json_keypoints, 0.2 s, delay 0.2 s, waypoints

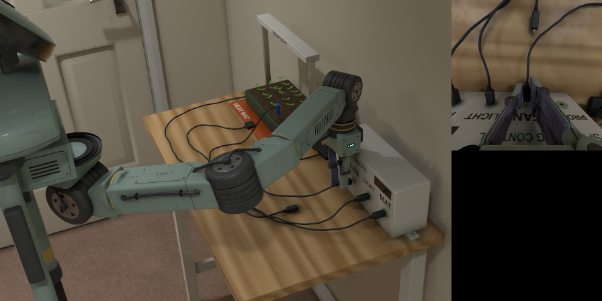R 818 -53 884, 0 0 -100, -1 100 0, 13. Camera 208 -1187 1811, 24 81 -54, 94 -34 -9
{"arm": {"points": [818.1, -53.9, 1003.6, 818.1, -69.9, 883.6, 817.7, -37.1, 883.7]}}

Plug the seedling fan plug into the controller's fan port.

{"arm": {"points": [829.9, -53.9, 1002.9, 830.2, -63.4, 882.9, 830.2, -43.4, 883.0]}}
